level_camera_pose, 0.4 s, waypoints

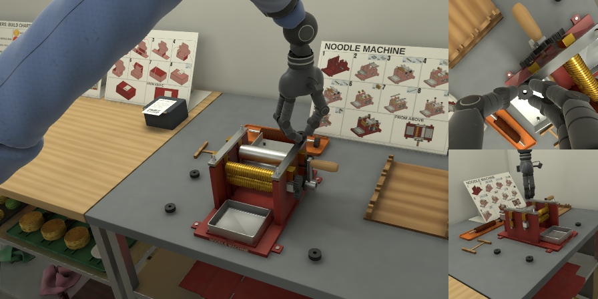R 137 574 990, 0 100 1, -95 1 -31, 16, tips 0 -20 176, 15 19 177, -15 19 177. Base. Camera 760, -6 52 85, 99 11 0
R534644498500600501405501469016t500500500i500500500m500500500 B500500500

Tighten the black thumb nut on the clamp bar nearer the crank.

R534644497500600501413500550001t500515494i500491497m500488496
